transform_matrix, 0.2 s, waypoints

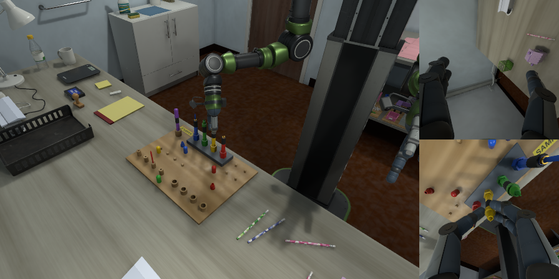R 398 -335 145, -2 0 -100, -74 -67 2, 8, tips 0 -14 145, 12 10 147, -12 12 147. L 545 222 406, 86 0 -51, -51 0 -86, 126, tips 0 75 145, 12 -74 147, -12 -74 147. Base. Camera 1047 142 775, -60 -46 -65, -60 80 -1
right matrix: 0.669 -0.743 -0.021 0.398 -0.743 -0.669 -0.005 -0.335 -0.010 0.019 -1.000 0.145; gripper: 0.008; thumb: 0.000 -0.014 0.145; index: 0.012 0.010 0.147; middle: -0.012 0.012 0.147
left matrix: 0.002 -0.512 0.859 0.545 -1.000 -0.001 0.001 0.222 0.000 -0.859 -0.512 0.406; gripper: 0.126; thumb: 0.000 0.075 0.145; index: 0.012 -0.074 0.147; middle: -0.012 -0.074 0.147
base: 0.000 0.000 0.000

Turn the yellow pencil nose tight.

right matrix: 0.113 -0.994 -0.007 0.400 -0.994 -0.113 -0.004 -0.335 0.003 0.007 -1.000 0.145; gripper: 0.000; thumb: 0.000 -0.006 0.142; index: 0.012 0.007 0.145; middle: -0.012 0.007 0.145
left matrix: 0.001 -0.512 0.859 0.545 -1.000 0.000 0.001 0.222 0.000 -0.859 -0.512 0.406
